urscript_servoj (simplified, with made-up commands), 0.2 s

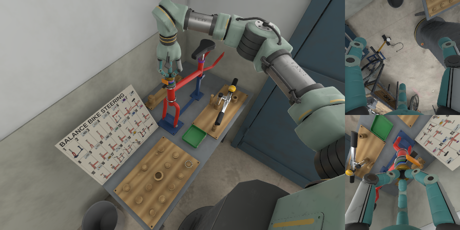R joints 91 47 -84 66 -132 118 156, 588 -403 385, 1 0 -100, 100 5 1, 13, tips 0 -15 146, 12 7 147, -13 8 146. L joints 135 58 -106 102 -114 137 -98, 407 350 594, 0 0 -100, 0 -100 0, 142, tips 0 82 147, 71 -41 147, -71 -41 147. Torso joints 482. Base. Camera 246 47 897, 34 -45 -82, -82 -57 -3
right: servoj([1.5859, 0.8191, -1.4701, 1.1453, -2.3037, 2.0531, 2.7229])
right: rq_move(231)
right: set_thumb([0.000, -0.015, 0.146])
right: set_index([0.012, 0.007, 0.147])
right: set_middle([-0.013, 0.008, 0.146])
left: servoj([2.3608, 1.0199, -1.8506, 1.7780, -1.9964, 2.3968, -1.7031])
left: rq_move(0)
left: set_thumb([0.000, 0.082, 0.147])
left: set_index([0.071, -0.041, 0.147])
left: set_middle([-0.071, -0.041, 0.147])
set_torso([0.482])
set_base([0.000, 0.000, 0.0000])

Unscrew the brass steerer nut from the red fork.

right: servoj([1.5894, 0.8196, -1.4995, 1.1433, -2.2696, 2.0183, 2.5020])
right: rq_move(229)
right: set_thumb([0.000, -0.015, 0.147])
right: set_index([0.013, 0.008, 0.146])
right: set_middle([-0.013, 0.008, 0.147])
left: servoj([2.3578, 1.0155, -1.8512, 1.7722, -1.9963, 2.3953, -1.7044])
